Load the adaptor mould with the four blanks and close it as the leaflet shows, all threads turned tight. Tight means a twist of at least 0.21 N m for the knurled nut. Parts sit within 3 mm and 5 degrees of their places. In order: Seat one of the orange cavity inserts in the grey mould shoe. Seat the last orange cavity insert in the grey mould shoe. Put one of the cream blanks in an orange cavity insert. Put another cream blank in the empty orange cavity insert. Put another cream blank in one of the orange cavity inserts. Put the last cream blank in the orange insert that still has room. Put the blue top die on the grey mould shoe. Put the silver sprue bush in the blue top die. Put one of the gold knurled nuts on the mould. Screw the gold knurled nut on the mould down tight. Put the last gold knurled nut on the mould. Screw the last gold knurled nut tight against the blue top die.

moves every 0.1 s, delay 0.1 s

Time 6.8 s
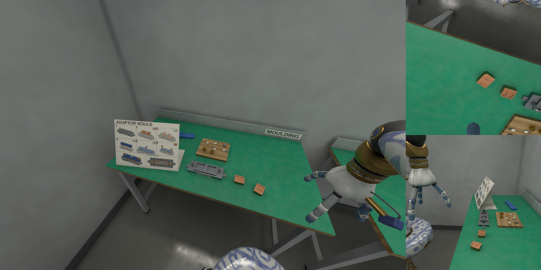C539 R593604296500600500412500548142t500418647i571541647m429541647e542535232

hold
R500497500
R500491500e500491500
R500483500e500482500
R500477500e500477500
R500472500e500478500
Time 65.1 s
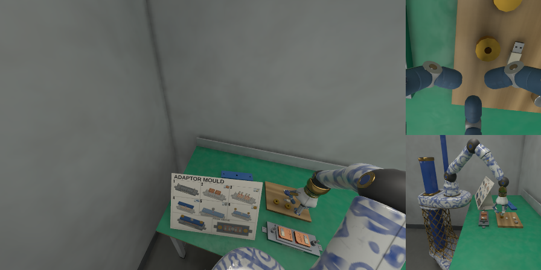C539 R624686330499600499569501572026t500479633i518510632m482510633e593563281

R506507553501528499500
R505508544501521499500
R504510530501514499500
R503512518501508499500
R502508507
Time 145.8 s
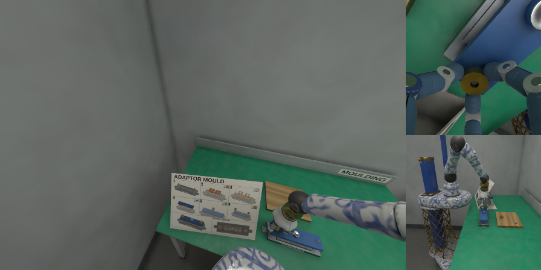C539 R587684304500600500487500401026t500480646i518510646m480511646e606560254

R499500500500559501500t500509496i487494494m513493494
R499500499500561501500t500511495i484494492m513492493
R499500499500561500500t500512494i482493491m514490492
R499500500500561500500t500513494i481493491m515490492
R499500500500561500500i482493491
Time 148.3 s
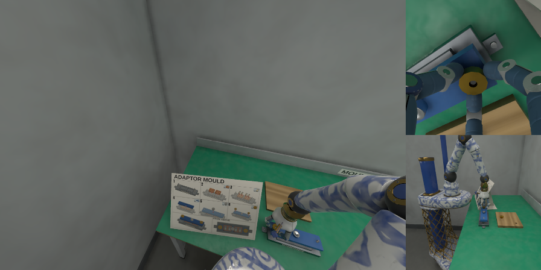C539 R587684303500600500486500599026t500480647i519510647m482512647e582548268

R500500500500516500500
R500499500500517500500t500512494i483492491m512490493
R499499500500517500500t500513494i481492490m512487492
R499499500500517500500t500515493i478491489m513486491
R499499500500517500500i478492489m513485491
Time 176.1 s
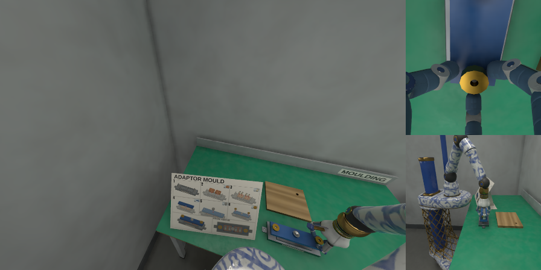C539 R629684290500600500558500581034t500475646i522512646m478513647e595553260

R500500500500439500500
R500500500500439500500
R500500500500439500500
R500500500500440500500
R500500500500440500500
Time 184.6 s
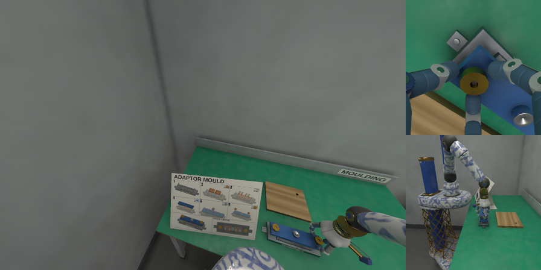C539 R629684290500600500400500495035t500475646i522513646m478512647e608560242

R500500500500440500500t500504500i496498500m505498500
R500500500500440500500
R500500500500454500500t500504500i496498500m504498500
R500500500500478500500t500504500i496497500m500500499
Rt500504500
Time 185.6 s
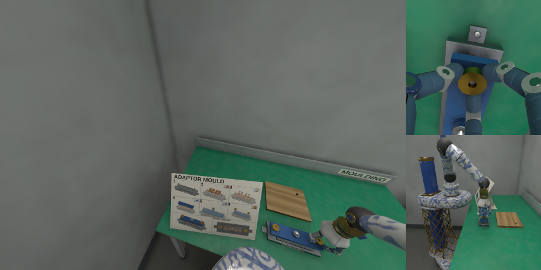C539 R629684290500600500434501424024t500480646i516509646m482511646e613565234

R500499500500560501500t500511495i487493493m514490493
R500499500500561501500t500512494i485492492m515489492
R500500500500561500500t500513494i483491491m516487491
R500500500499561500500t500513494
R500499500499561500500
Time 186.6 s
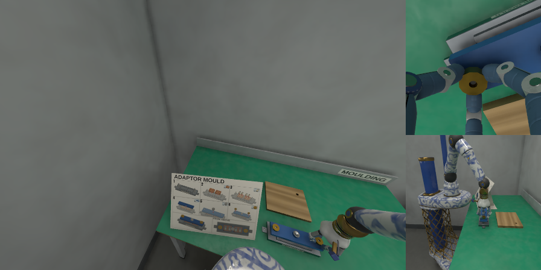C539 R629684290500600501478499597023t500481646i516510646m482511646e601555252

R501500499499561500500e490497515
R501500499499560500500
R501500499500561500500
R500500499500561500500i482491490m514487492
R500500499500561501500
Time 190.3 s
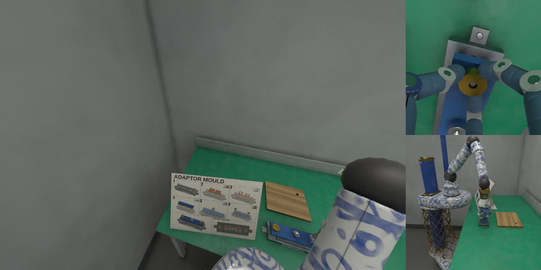C539 R630684290500600500447500415022t500482646i517505645m482512646e581556283

hold
R499500500t501508497i487499495m510490495
R498500500500502500500t500501499i497500499m502498499
R497500500500503500500t500499500i500501500m499500500
R497500500t500499500i500502500m498500500
Rt500499500i500503500m497500500
Rt500498500i500503500m497501500
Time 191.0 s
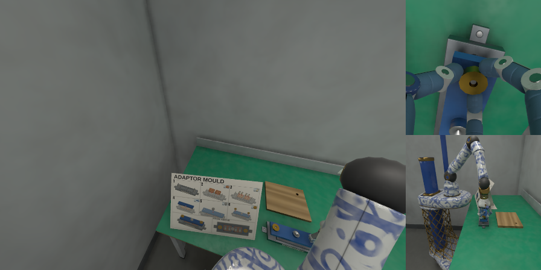C539 R629684290500600500446500416027t500479646i521504646m481512646e580556283

Rt500494500i504507500m495502500
Rt500493500i504508500
Rt500495500i504508500
Ri501505500
Ri500502501
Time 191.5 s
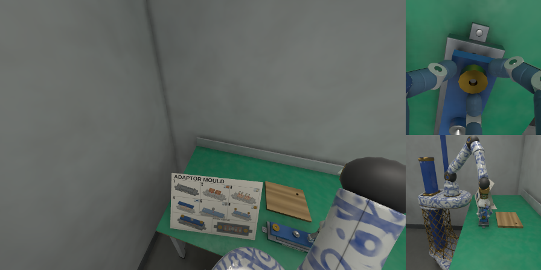C539 R629684290500600500445500416040t500472646i525513646m476514647e580556283

R500499500
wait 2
R500490499
R500479499500498500500
R497467498500488500500
R495460497500475500500
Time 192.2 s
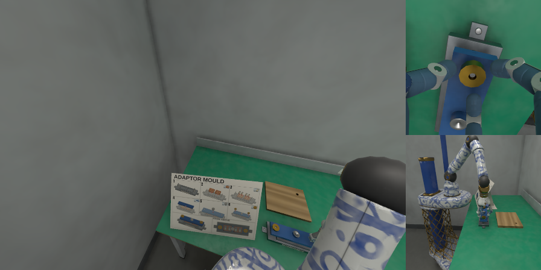C539 R629680290500600500446500416040t500472646i525514647m476514647e578554281

R492458494500464500500
R489459492500459500500
R487464491499461501500
R487468491499466501500
R490476493499476501500
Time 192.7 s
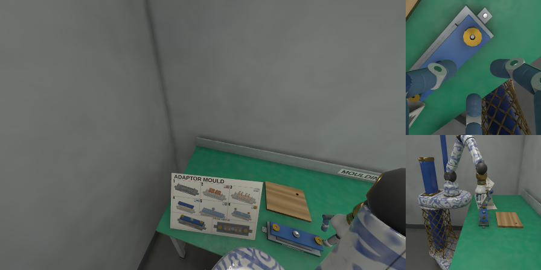C539 R624659287501600500504500400040t500472646i525514647m476514647e567542265

R492483495500485500500
R496492498500493500500
R498497499
hold
hold
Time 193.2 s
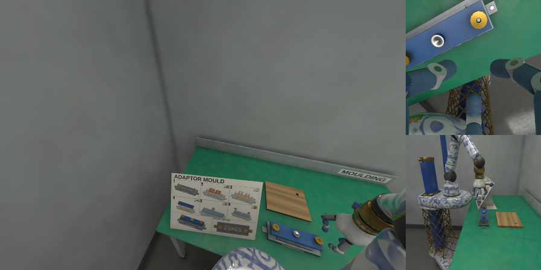C539 R620651285500600500529500404040t500472646i525514647m476514647e563538256

hold
hold
hold
hold
hold
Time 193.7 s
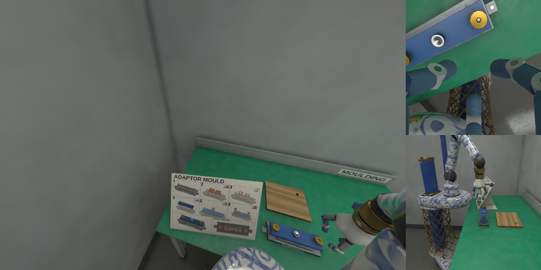C539 R620651285500600500529500404040t500472646i525514647m476514647e563538256

hold
hold
hold
hold
hold
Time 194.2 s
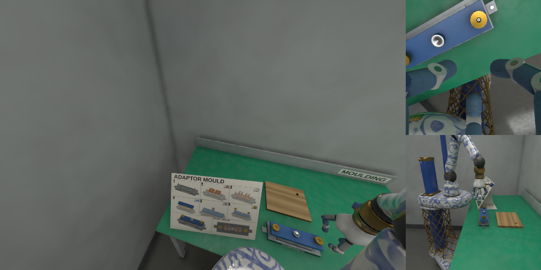C539 R620651285500600500529500404040t500472646i525514647m476514647e563538256

done
